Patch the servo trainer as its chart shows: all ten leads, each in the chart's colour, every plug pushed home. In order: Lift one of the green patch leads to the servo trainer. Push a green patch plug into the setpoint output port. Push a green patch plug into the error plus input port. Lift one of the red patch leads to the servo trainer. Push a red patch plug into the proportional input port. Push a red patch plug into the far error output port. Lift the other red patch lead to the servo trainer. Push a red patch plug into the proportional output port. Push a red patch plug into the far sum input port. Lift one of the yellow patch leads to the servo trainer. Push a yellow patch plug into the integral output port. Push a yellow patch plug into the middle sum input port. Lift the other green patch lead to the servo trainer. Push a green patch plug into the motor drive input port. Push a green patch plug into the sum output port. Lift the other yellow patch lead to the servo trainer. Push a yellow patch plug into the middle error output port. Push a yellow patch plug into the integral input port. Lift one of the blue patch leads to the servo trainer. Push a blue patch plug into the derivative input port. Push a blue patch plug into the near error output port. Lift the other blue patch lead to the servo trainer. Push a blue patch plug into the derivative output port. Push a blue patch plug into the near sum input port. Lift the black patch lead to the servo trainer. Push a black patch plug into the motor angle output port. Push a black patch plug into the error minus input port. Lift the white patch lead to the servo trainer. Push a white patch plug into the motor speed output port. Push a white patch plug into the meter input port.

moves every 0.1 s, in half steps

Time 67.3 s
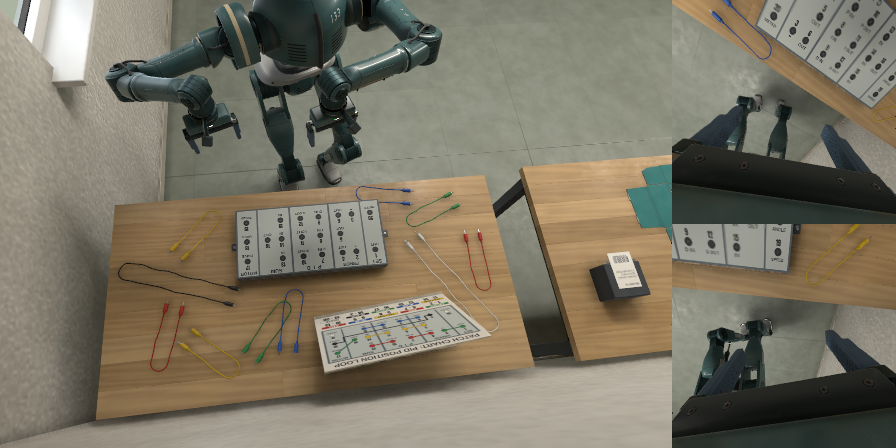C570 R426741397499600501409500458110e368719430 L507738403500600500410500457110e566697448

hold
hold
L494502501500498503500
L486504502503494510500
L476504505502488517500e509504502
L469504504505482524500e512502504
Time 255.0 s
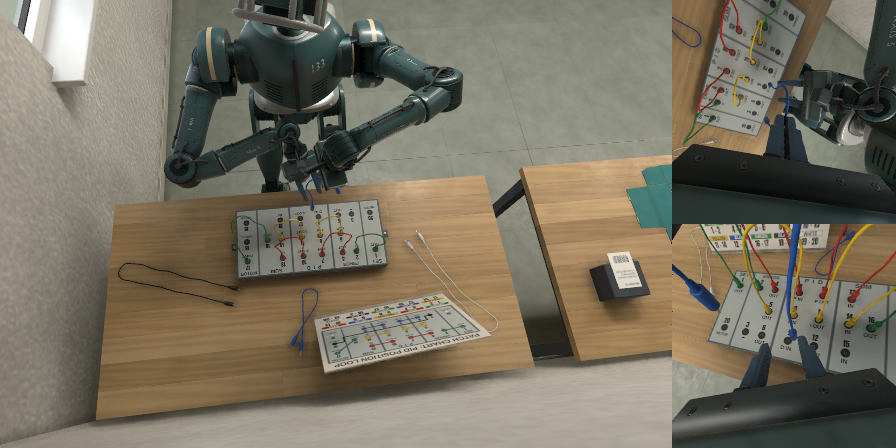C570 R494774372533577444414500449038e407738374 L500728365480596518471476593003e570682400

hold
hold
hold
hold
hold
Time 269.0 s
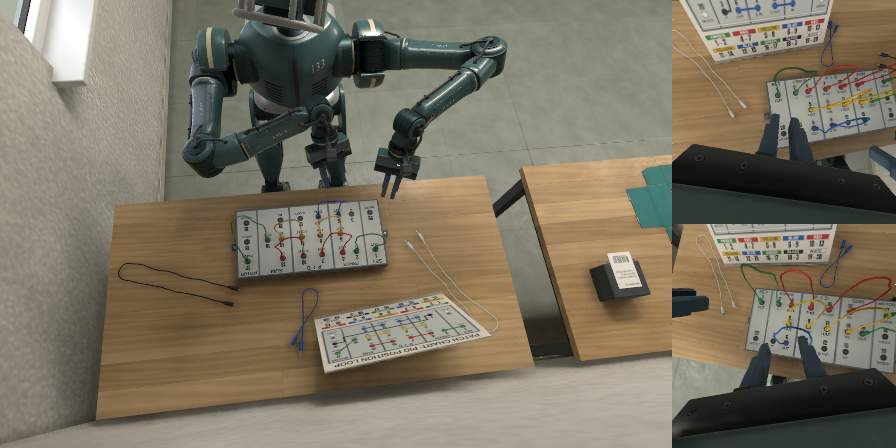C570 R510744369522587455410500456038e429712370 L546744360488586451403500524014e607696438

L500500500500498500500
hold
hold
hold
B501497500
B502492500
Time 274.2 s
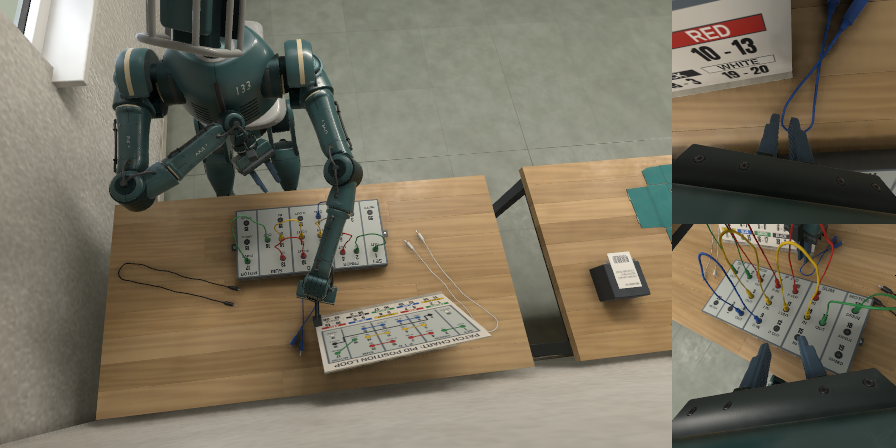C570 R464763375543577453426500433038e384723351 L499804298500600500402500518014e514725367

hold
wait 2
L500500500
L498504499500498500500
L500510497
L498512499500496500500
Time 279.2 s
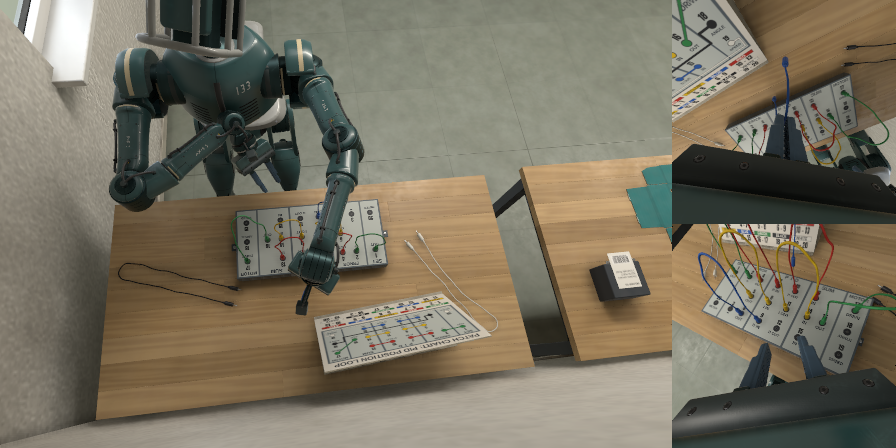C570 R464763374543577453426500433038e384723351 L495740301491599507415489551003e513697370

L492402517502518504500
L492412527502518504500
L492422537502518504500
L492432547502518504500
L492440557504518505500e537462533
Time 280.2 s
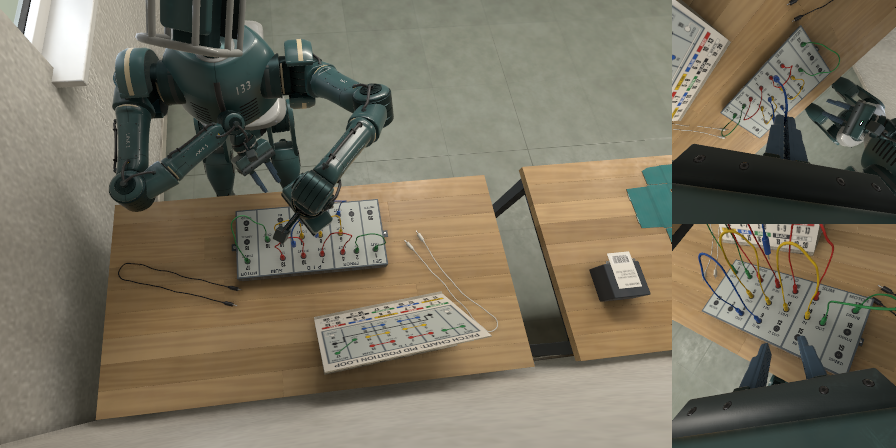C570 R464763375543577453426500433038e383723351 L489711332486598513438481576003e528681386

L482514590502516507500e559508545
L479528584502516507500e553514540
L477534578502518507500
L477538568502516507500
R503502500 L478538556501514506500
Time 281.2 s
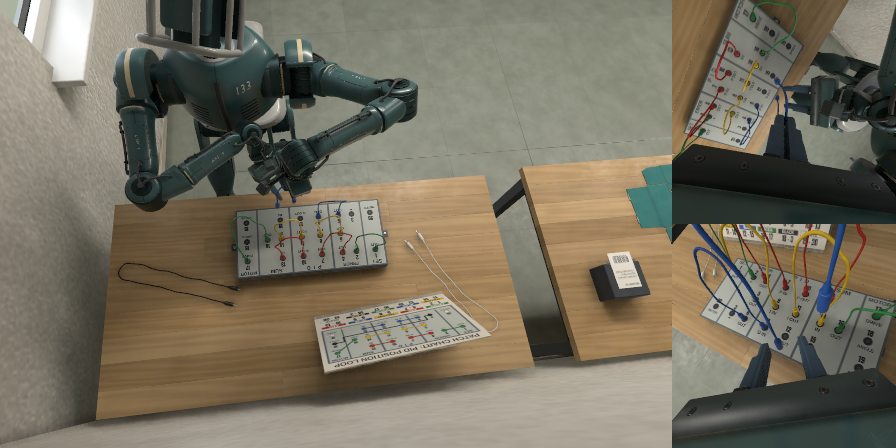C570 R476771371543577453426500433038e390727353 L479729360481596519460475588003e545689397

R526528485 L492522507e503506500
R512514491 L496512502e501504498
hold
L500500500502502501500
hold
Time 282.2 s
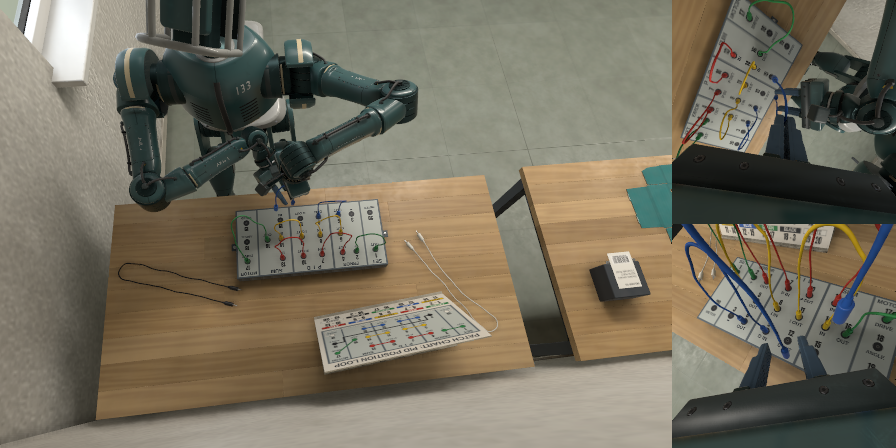C570 R478774369543577453426500433038e392729353 L478731361481596519461475589003e546690397

hold
hold
hold
hold
hold
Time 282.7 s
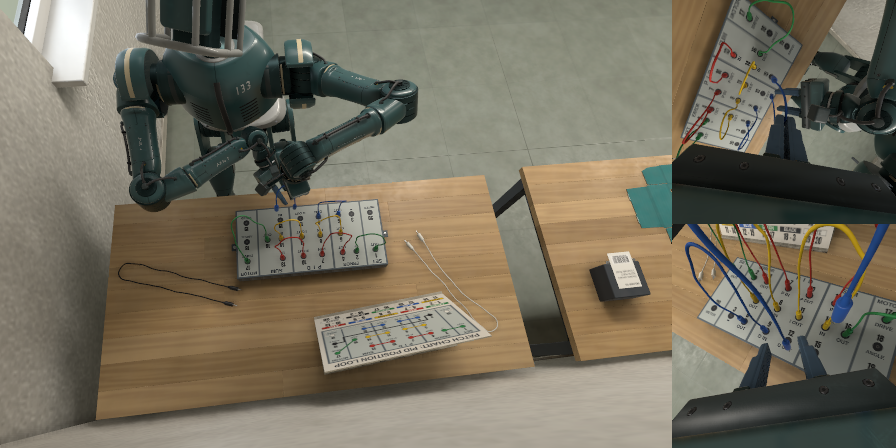C570 R478774369543577453426500433038e392729353 L478731361481596519461475589003e546690397

hold
hold
hold
hold
hold
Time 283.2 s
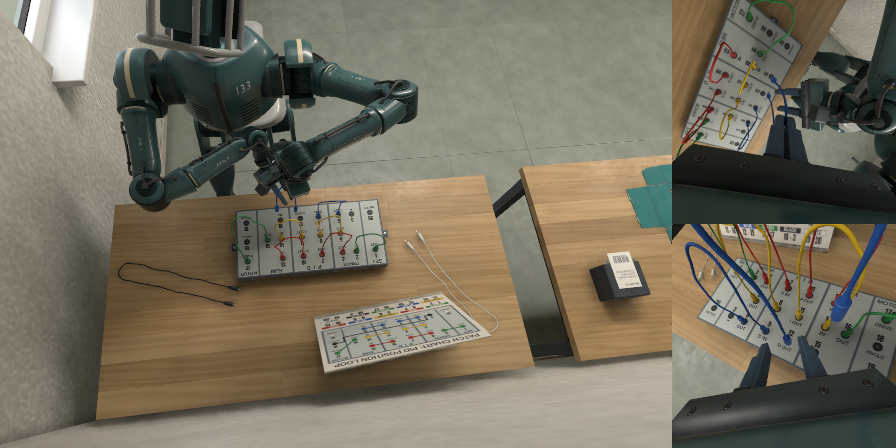C570 R478774369543577453426500433038e392729353 L478731361481596519461475589003e546690397

hold
hold
hold
hold
hold
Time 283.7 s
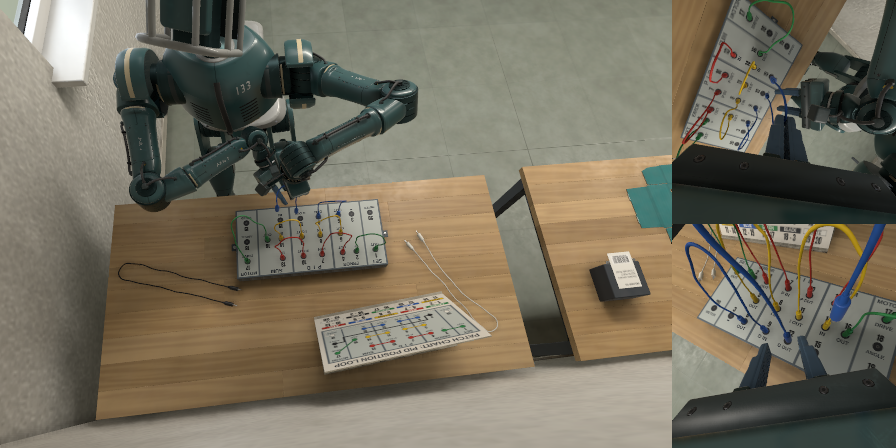C570 R478774369543577453426500433038e392729353 L478731361481596519461475589003e546690397

hold
hold
hold
hold
hold
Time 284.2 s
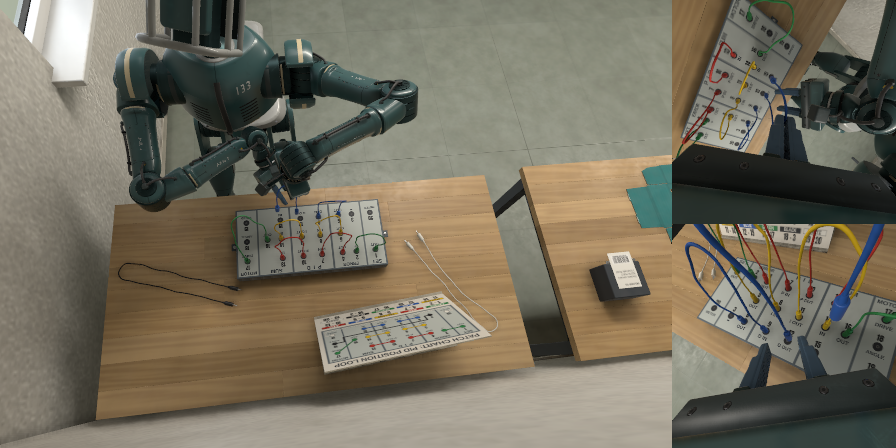C570 R478774369543577453426500433038e392729353 L478731361481596519461475589003e546690397

hold
R506524485507500508492
R516548469515500514500
R521558466
R519548474503500502500
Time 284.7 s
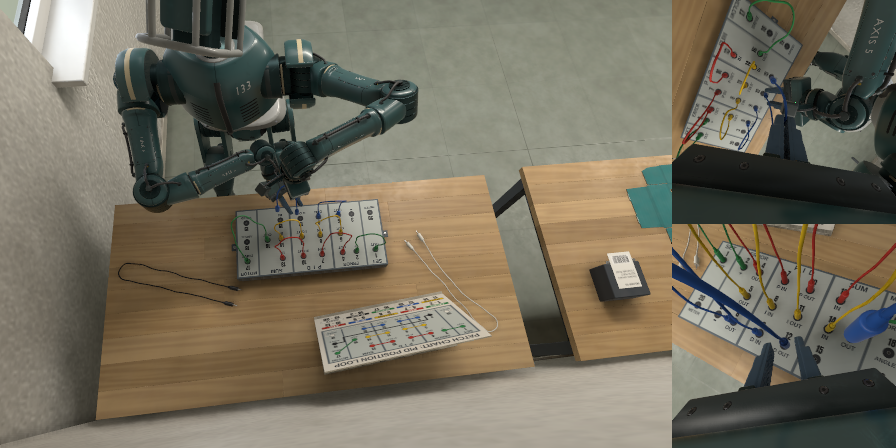C570 R481784364538582458426500433030e392733354 L478731361481596519461475589003e546690397

R512528487
hold
R500500500500500500500
R500500500500500500470
hold
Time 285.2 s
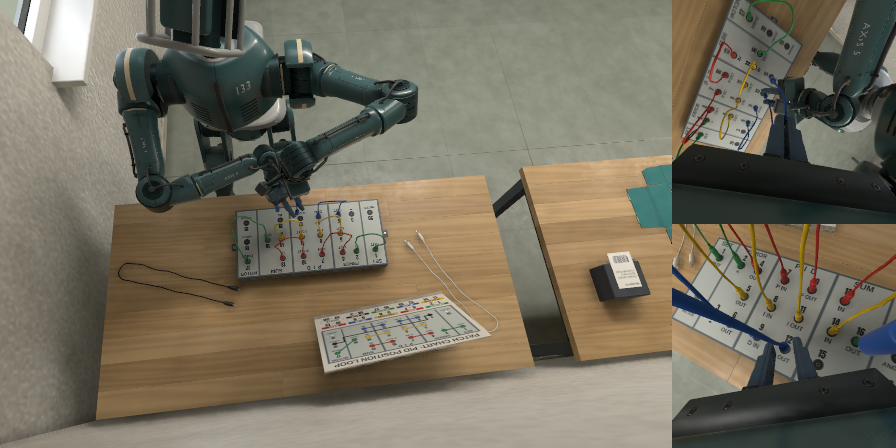C570 R482786362538582458426500433020e393735354 L478731361481596519461475589003e546690397

hold
hold
hold
hold
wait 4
R506522502496500495500e503508502 L502512501
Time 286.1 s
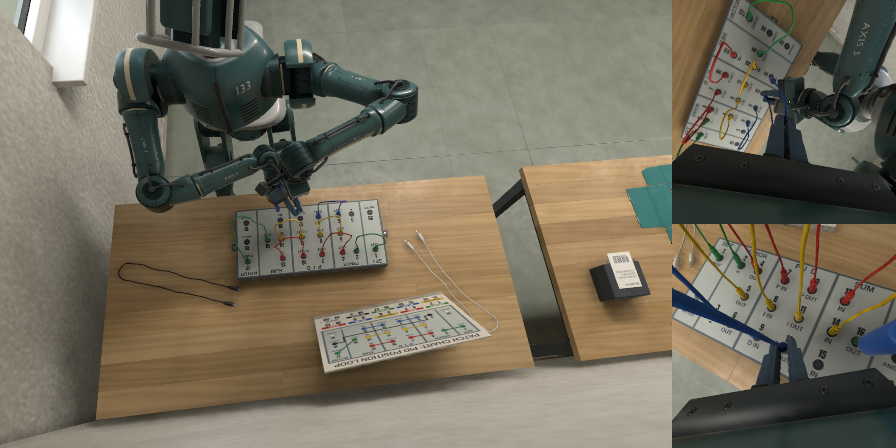C570 R482786362539582458426500433011e393735354 L478731361481596519461475589003e546690397

R512542504493500490500 L504526501
R510540503493500492500 L506534499
R504526501 L504534501
R500520500 L504534501
R500518500 L504534501
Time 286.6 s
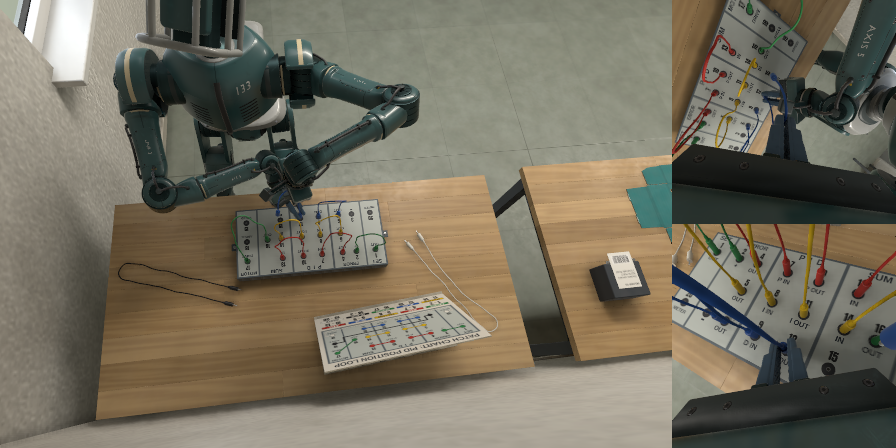C570 R484794363542579455426501433011e394739356 L479739361481596519461475589003e547694397

R500510500 L504532501
L504530501
L503520500e503502502
hold
hold
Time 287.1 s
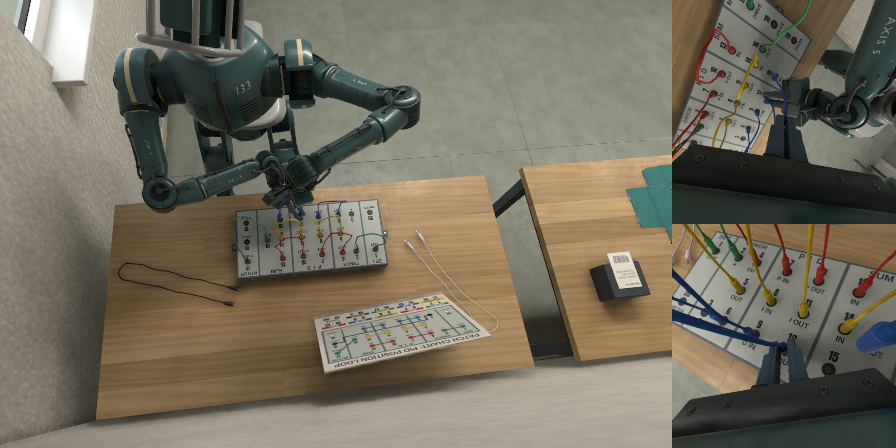C570 R484795363542578454426500433011e394740356 L480745361481596519461475589003e549696397

hold
hold
hold
hold
hold
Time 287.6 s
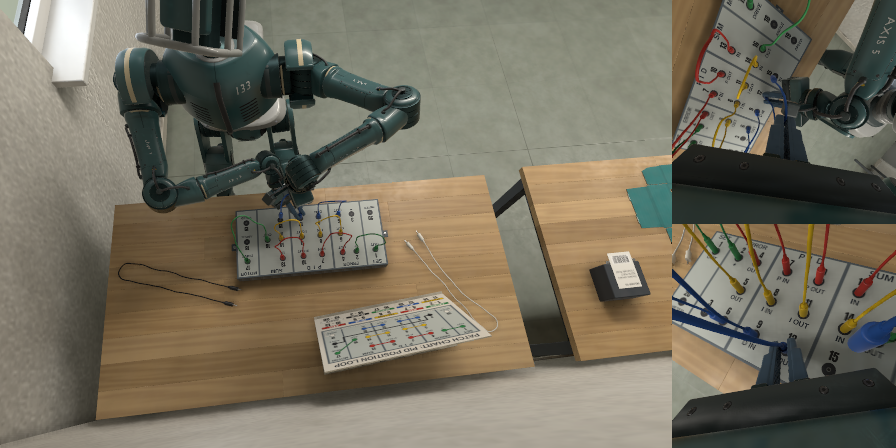C570 R484795363542578454426500433011e394740356 L480745361481596519461475589003e548696397

hold
R498512499
R497522500
R498528499
R498528499 L501500498
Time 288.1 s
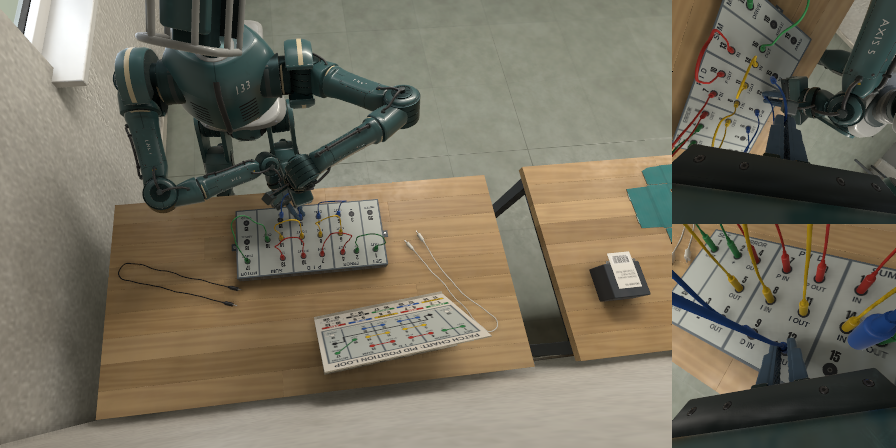C570 R484797363543578454426501433011e394741356 L480745361481596519461475589003e548696397

R498526499
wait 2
R498512499
R498506499503500502519
R498504499
hold
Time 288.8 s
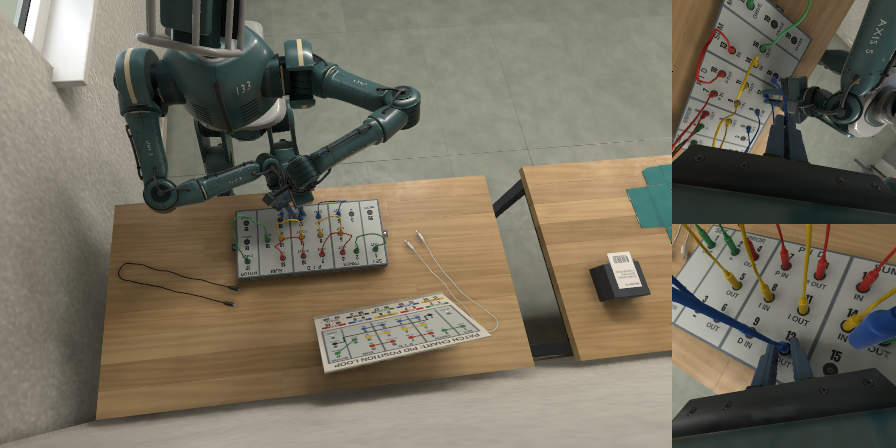C570 R484798363542578455426501432023e393742356 L480745361481596519461475589003e548696397

hold
R499496502
R492488507e498488496
R485476514498500499508e495482494
R474460521 L496504502
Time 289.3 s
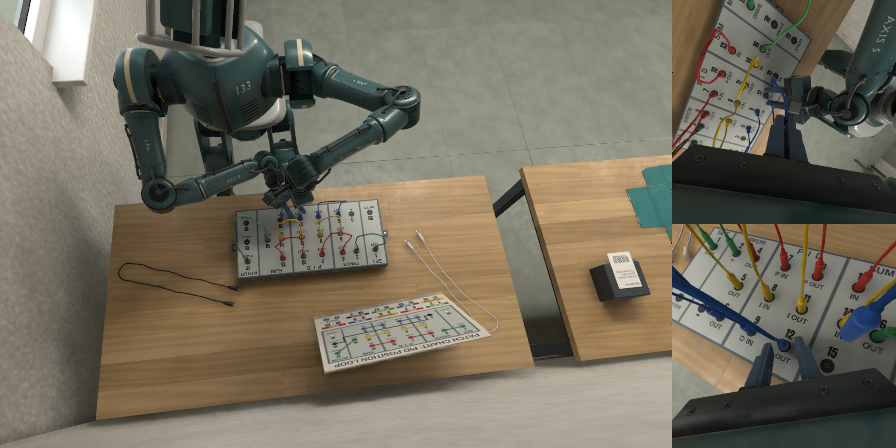C570 R482796364543578454426501433033e393740356 L480745361481596519461475589003e548696397

R466448525 L491506506
R458442523498500499500 L484510508
R450440517 L478514509
R443436512e464460488 L478514509
R441438505497502500500 L480514510
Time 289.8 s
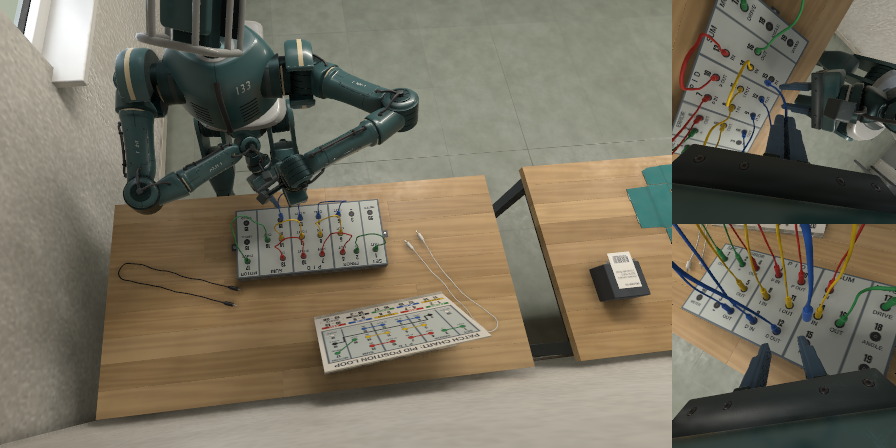C570 R470780370543577454426501432038e385733352 L475748363481596519461475589003e547696395

R446446502 L484512508
R457460497 L486508505
R472476497 L493504502
R486488495
R495496496
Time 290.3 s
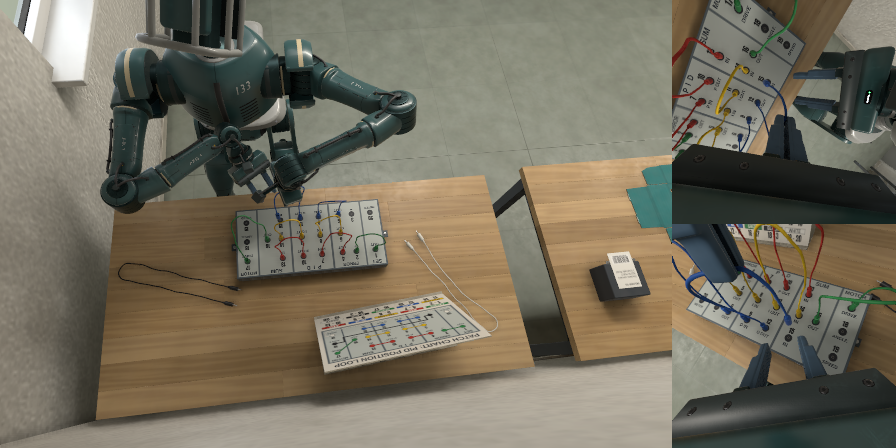C570 R460770369543577453426500433038e376727351 L473750364481596519461475589003e546696394

R498500499
hold
hold
hold
hold
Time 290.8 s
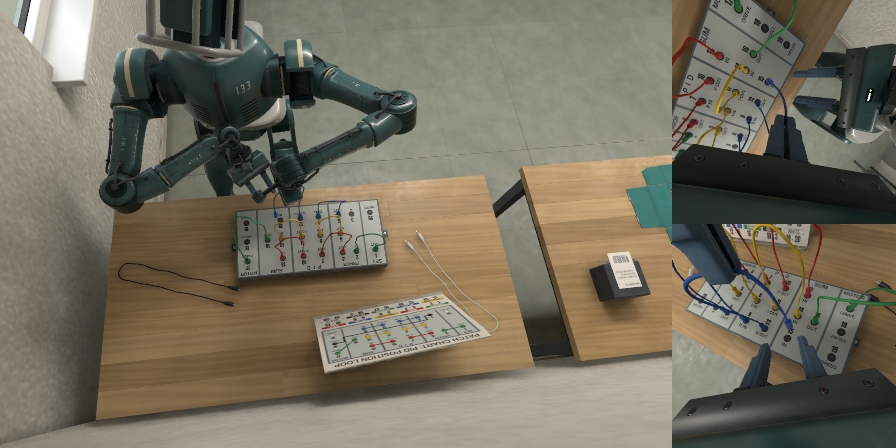C570 R460770369543577452426500433038e376727351 L473750364481596519461475589003e546696394

hold
hold
hold
hold
hold
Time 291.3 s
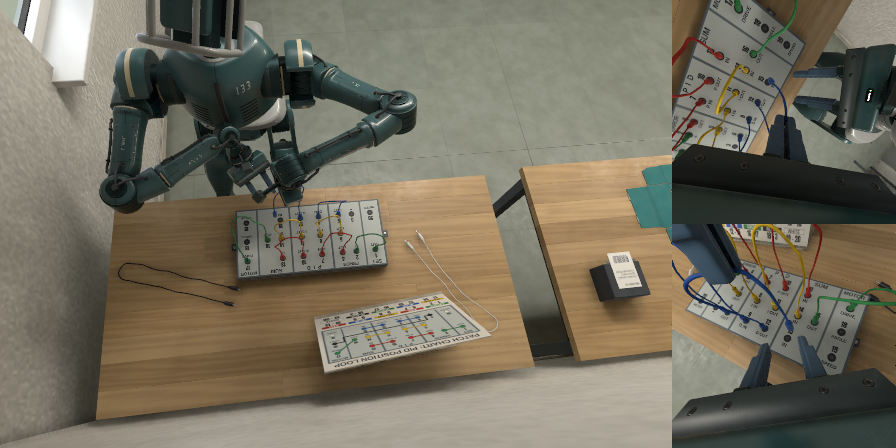C570 R460770369543577453426500433038e376727351 L473750364481596519461475589003e546696394

R501502496500500500496
R505510476
R511518458500500500492
R516528459
R520534470
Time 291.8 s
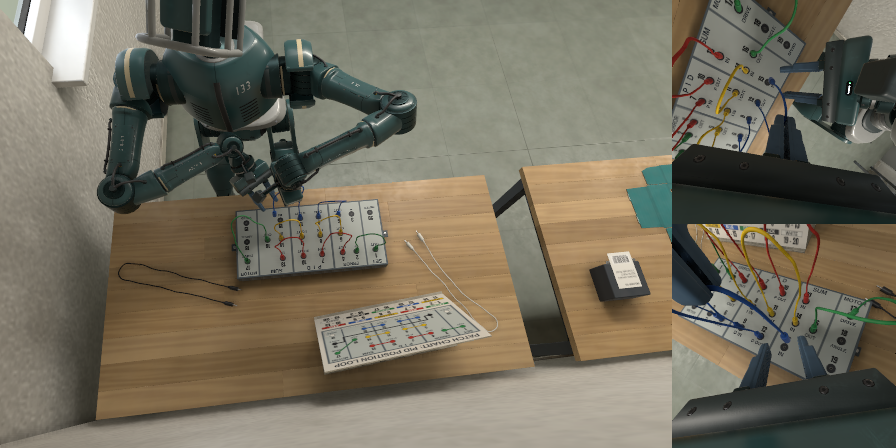C570 R462774362543577452426500433035e374729351 L473750364481596519461475589003e546696394

R522536477e509514502
R520534480e509512502
R511522486
hold
hold
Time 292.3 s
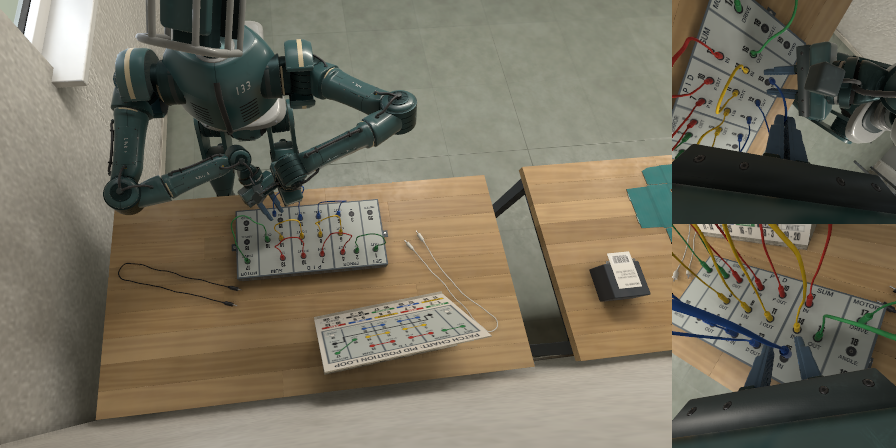C570 R466781358543577452426500433030e375732351 L473750364481596519461475589003e546696394

R499500502500500500470
hold
R500500500
hold
hold
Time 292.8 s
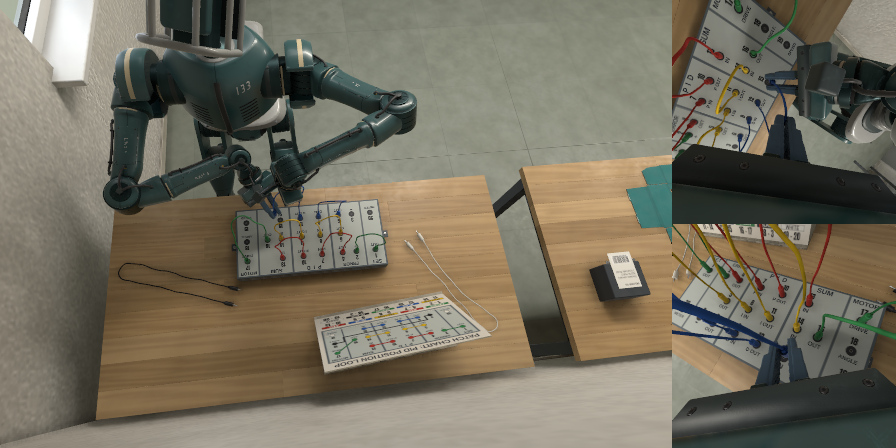C570 R466781358543577452426500433012e375732352 L473750364481596519461475589003e546696394

hold
hold
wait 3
R506520505497500498500 L501514496
R511540508495500494500 L504530491
R512550511493500492500 L508538489
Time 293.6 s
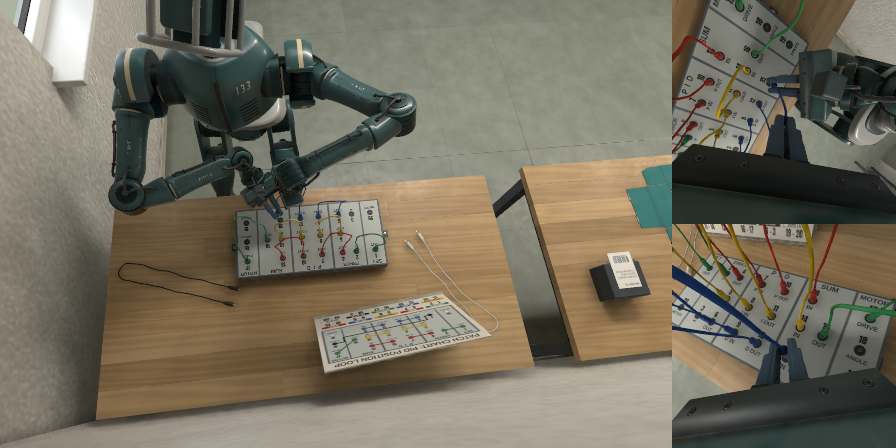C570 R467786359545574450426500433011e376735352 L473754363481596519461475589003e546698393

R508546509495500494500 L508536489
R505536506 L506534489e501506498
R502526501 L506532489e500506497
R500520500 L506532489
R500518500 L507534490
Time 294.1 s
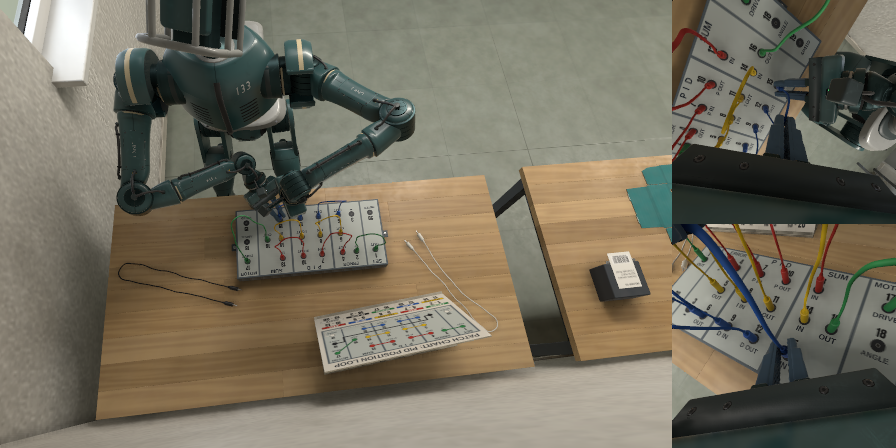C570 R468794360546572449426500433011e377742354 L475763360481596519461475589003e546701392

L507536490
L506532489
L504520495
L501508498
hold
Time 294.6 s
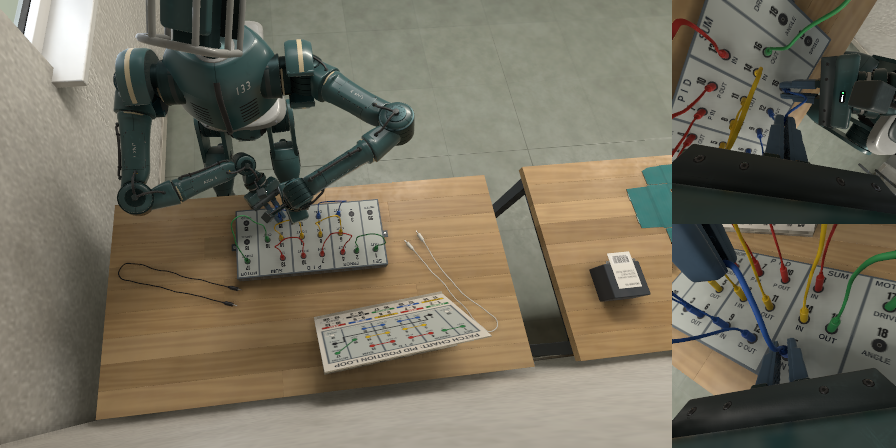C570 R468795360546572449426500433011e377743354 L476769359481596519461475589003e546704391

hold
R500512500e500500500
R499522502e499504502
R498526499
R498528499
R498526499
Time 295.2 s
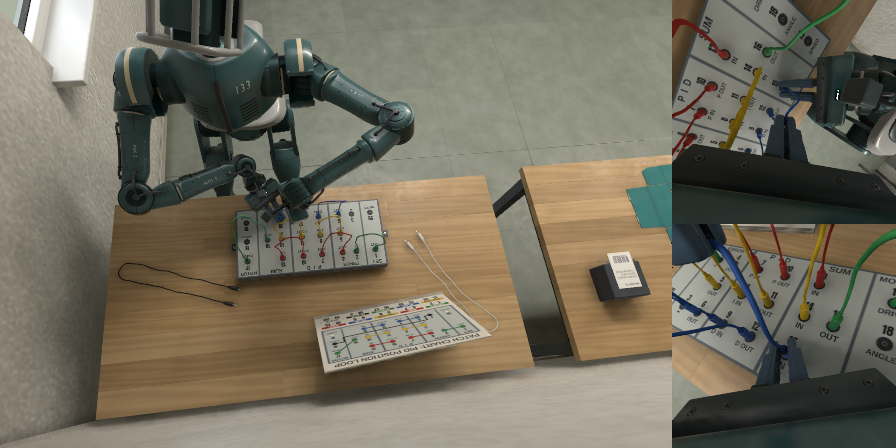C570 R468798360547571448426501433011e377744355 L476769359481596519461475589003e546704391

hold
R497520500503500502500
hold
hold
R497512500
R498506499505500504519 L501500498500500500517
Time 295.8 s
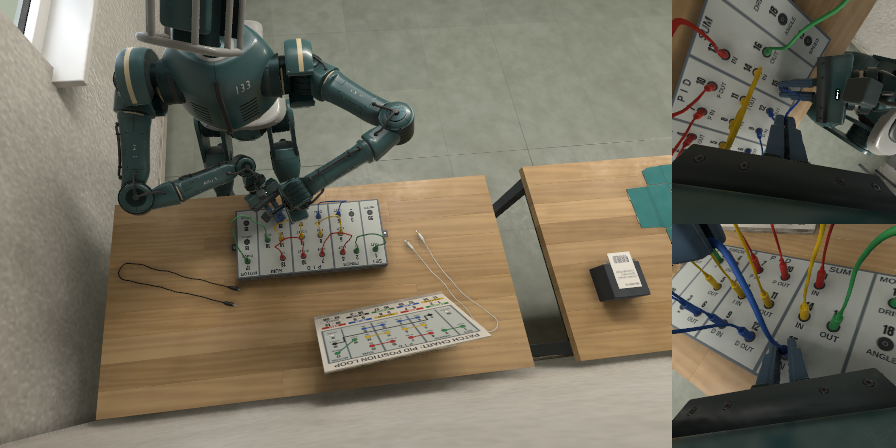C570 R468798360548571448426501433011e377744355 L476769359481596519461475589003e546704391

R499504502
R500500500
R500498500500500500500
R500498500 L501498498
R492488507 L502486497
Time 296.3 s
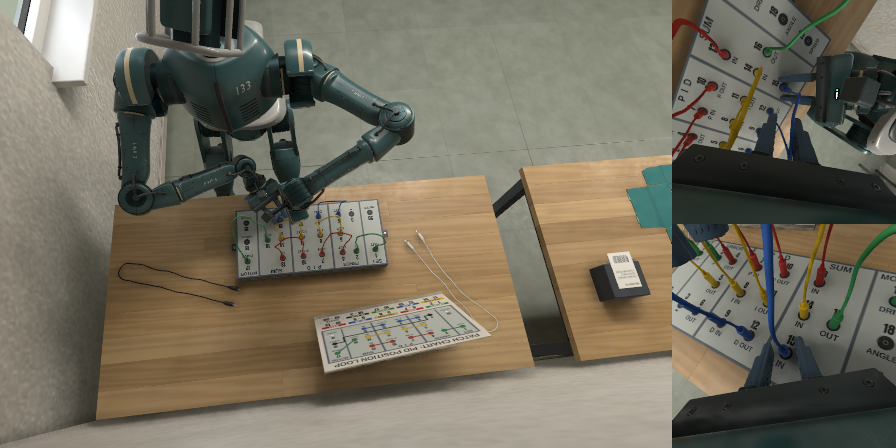C570 R468798360547572449426501433030e377744355 L476769359481596519461475589020e547704391

R484476515499500502484 L505468494
R470466520499500504500e489476492 L510450490
R457462517500498510500e481464488 L512438487500498500518
R440470500502494521500e468452489 L510440483494490498500
R428484476503492532500e457444490 L504448478488480496500
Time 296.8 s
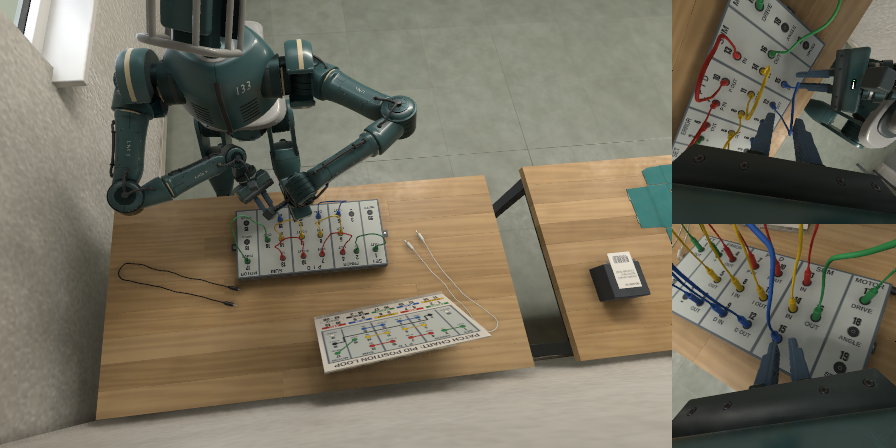C570 R460791364544575450427497432014e372736352 L478757356481596518460476588027e547699394

R415498456505488544500e446434492 L498460476482466494500
R408506443509486552500 L495472474475456494500
R404508438509484554500 L490482470471450495500e502472517
R403508436512482554500 L490486467470448500500e499474514
R403506436513482552500 L487490465469450504500
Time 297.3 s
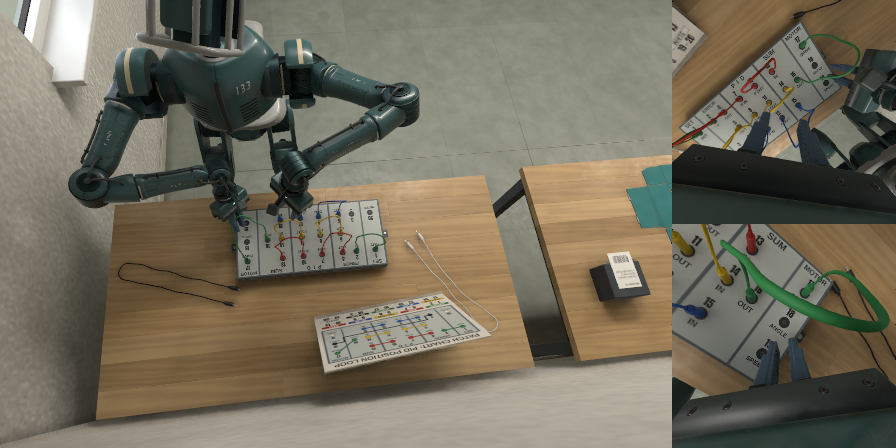C570 R434791349510591460446471421014e359720352 L477748348484598487426497567038e547692398

R403506436515484554500 L487492465470450507500
R403504436517482553500 L486490462470450510500
R403504439519482552500 L487488465470452513500
R403502439520482550500 L489488472475462514500
R406500439523482550500e508486499 L493490480482474511500
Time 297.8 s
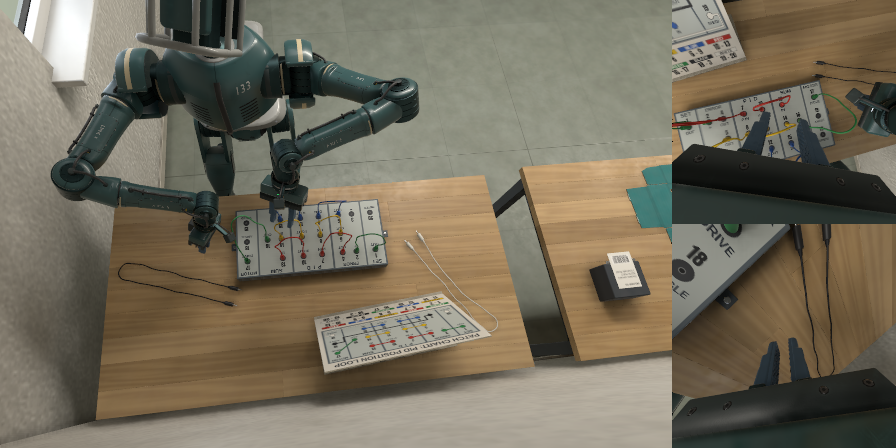C570 R410792334476593472472466410014e354713354 L474745340487590458405502533038e546690398

R405500436525482549500e514486498 L497494490491486506500
R404500438525484549500 Le498494503
R406498439527484548500 L500500500
R409496438529484545500
R417506444527488541500 L500502500500500500500
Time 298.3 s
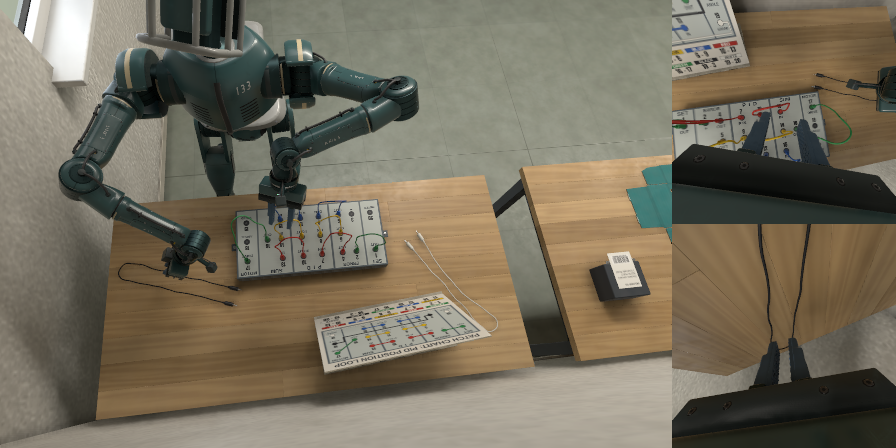C570 R382792315437577488501486401014e359712352 L473744338488587452403500524038e546689398

R431514453522490534500
R453530467516492525500
R473544479509494514500
R487546490504496508500
R497538498
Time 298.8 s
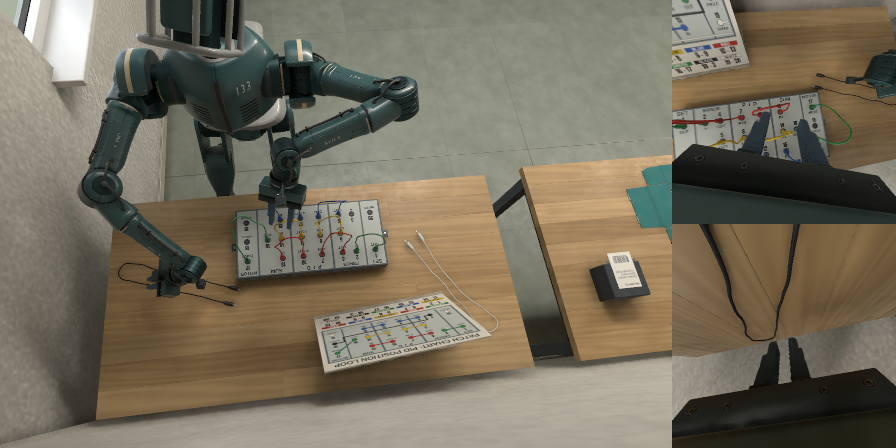C570 R370800307424564494508500400014e365722351 L473744338488587451403500524038e546689398

R503522500
R503508500498500499500
R500500500
hold
hold
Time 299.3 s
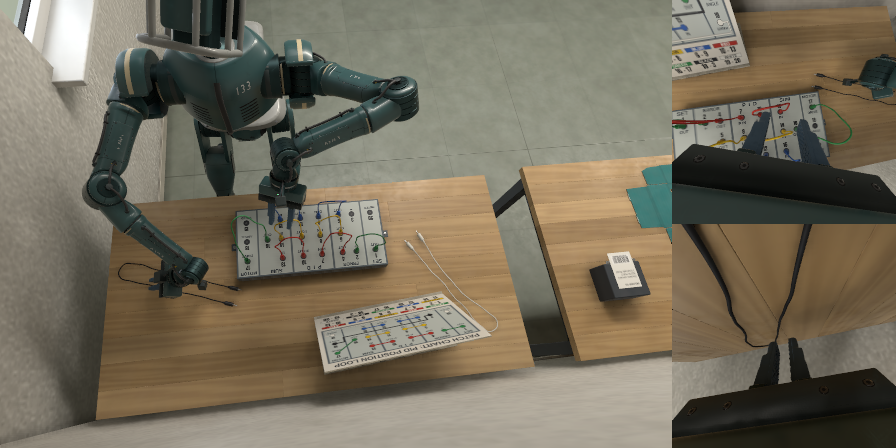C570 R370802307424564494508500400014e366724351 L473744338488587451403500524038e546689398

R500504500500502500500
R500508500500504500500
R500512500500506497500
R500512500500506497500
R500512500500506500500e513506500
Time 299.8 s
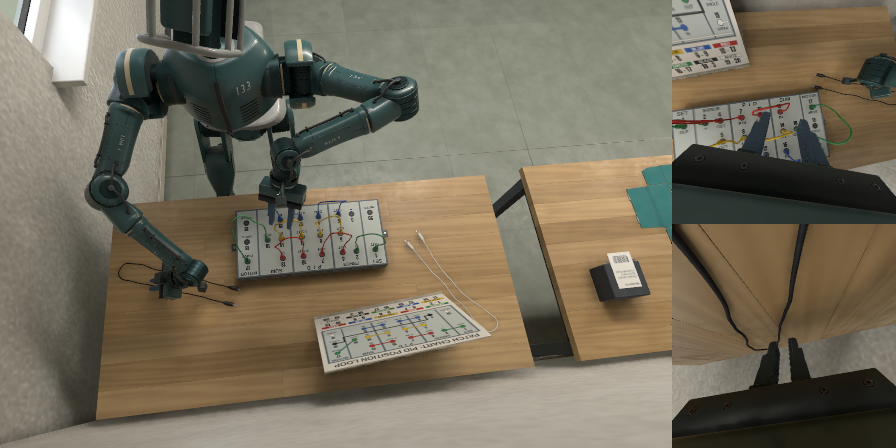C570 R370804307424565496505500400014e367726351 L473744338488587451403500524038e546689398

R501510498500506500500
R501508498
R500510500e496516502
R500510500e492516504
R499510502e496516502
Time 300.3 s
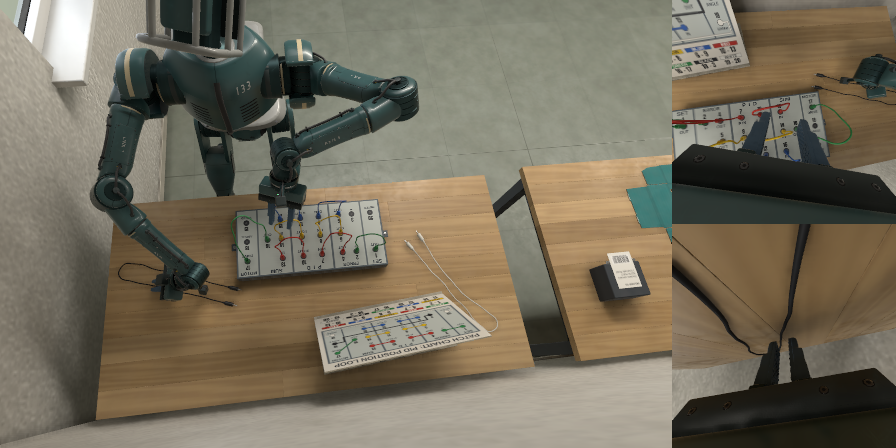C570 R370807307424565499502500400014e368729351 L473744338488587451403500524038e546689398

R500508500
R500510500
R501510498
R500508500
R500500500
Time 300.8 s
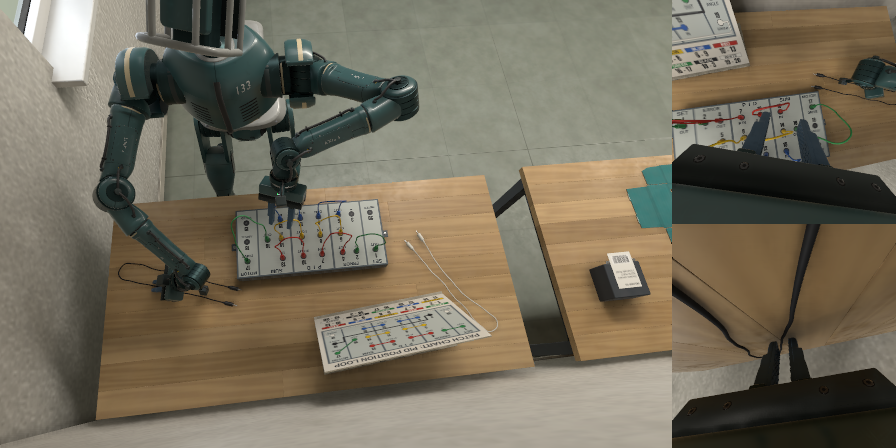C570 R370809307424565498502499400014e368731352 L473744338488587451403500524038e546688398

hold
hold
hold
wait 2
R500500500500500500492
hold
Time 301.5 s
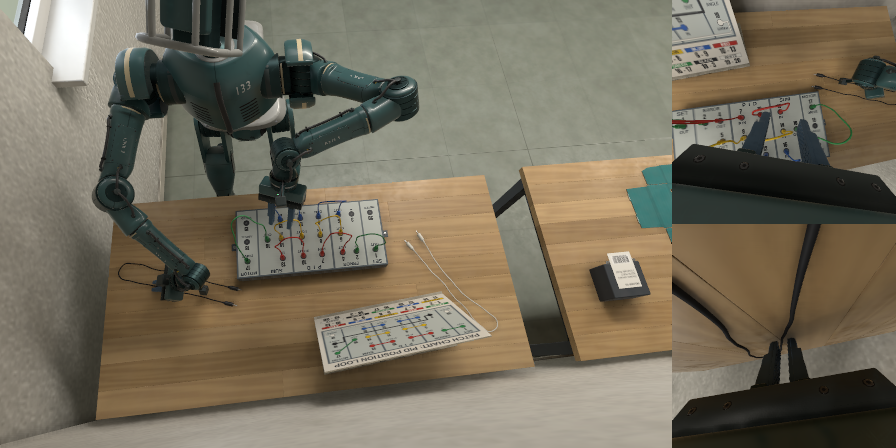C570 R370809307424565498502500400012e368730352 L473744338488587451403500524038e546688398

hold
hold
hold
hold
R501490498497500498500
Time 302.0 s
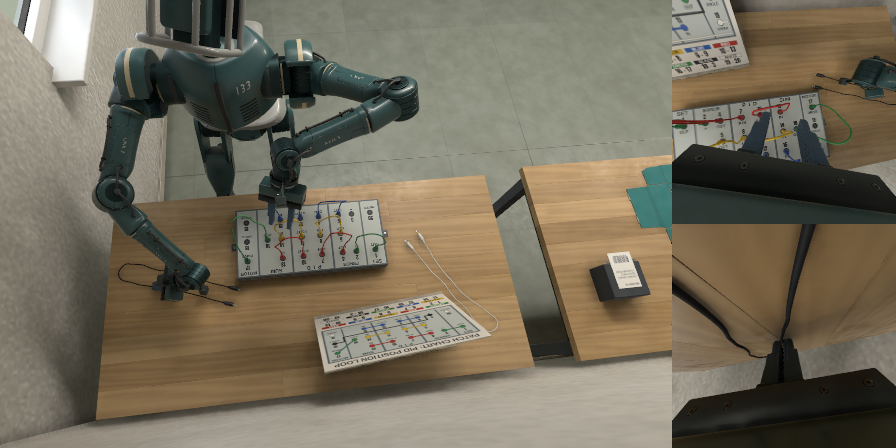C570 R370809307424565498502500400003e368730352 L473744338488587451403500524038e546688398

R501476498496500495500
R501462498496498492500
R503454500494498491500
R504440498492498487500
R504426498491498486500
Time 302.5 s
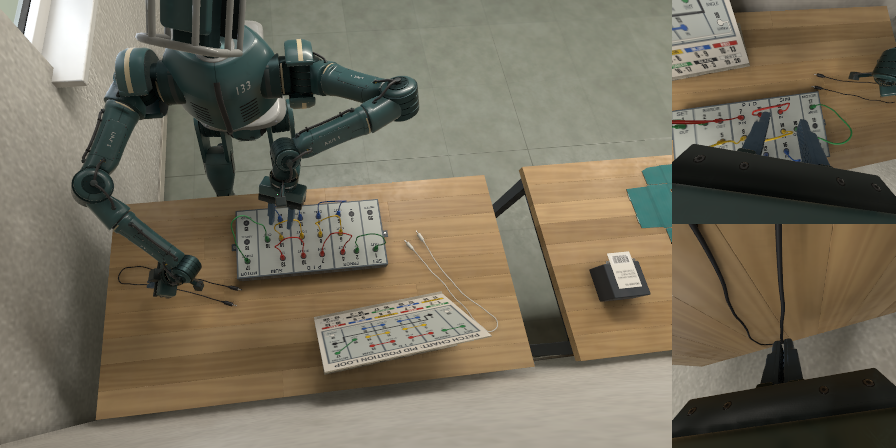C570 R371798307430571494503494400003e360721352 L473744338488587452403500524038e546688398

R504412498490498483500e449434514
R504402498490498480500e451428518
R507398498490498480500
R507398498488498479500
R507398498488498479500
